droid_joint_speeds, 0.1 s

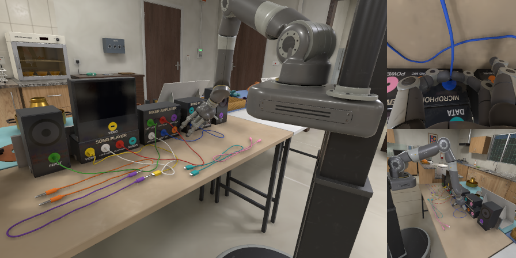R joints 33 59 -9 105 -63 -31 -33, 576 -325 36, 50 0 -87, 17 98 10, 0, tips 0 -14 156, 30 95 177, 0 8 159, -30 94 177. Torso joints 867. Base. Camera -7 718 437, 47 -82 -32, -86 -51 4

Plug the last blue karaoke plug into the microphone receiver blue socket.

[-0.01, 0.00, 0.01, -0.02, -0.02, 0.02, 0.03, 1.00, 0.000, 0.000, 0.000, 0.000, 0.000, 0.000, 0.000, 0.000, 0.000, 0.000, 0.000, 0.000, 0.000, 0.000, 0.000, 0.00]
